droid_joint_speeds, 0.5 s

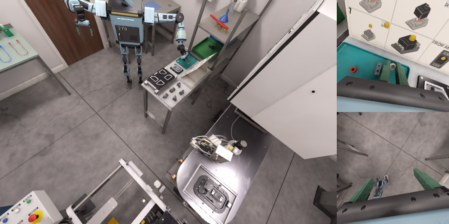R joints 55 108 -21 139 -74 82 41, 279 -394 315, 28 0 -96, -1 -100 0, 110. L joints 49 101 -83 97 22 -35 -72, 303 755 60, 42 59 -69, 82 -58 0, 15. Torso joints 505. Base. Camera 1675 254 1337, -45 14 -88, 5 99 14

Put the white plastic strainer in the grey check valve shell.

[-0.02, -0.01, 0.00, 0.00, -0.01, 0.00, 0.00, 0.00, 0.13, -0.06, 0.08, 0.50, -0.05, -0.46, -0.08, 1.00, 0.003, 0.000, 0.000, 0.000]
